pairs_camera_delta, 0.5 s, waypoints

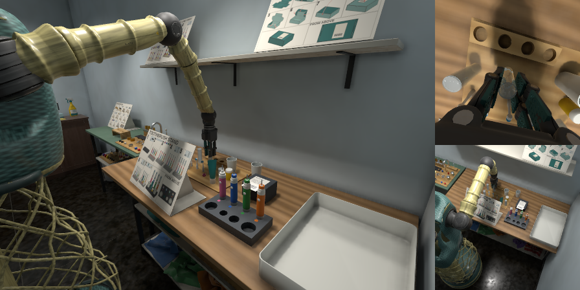R -44 48 1236, 3 95 33, 69 22 -69, 24. Base. Camera 1335, -2 -95 -32

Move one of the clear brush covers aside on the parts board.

position x=+0 y=+4 z=+2 rotation rx=+0.1 ry=+0.0 rz=-0.2 grip=-24 | base forward=+0 left=+0 turn_left=+0.0
